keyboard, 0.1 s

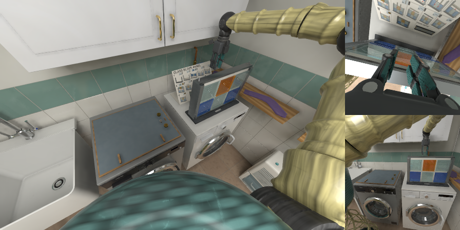R 295 359 777, 1 100 3, 87 -3 49, 35. Base. Head -8 48. Camera 1588, 0 75 67, 100 0 0

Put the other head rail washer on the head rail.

> a21 f4 s8
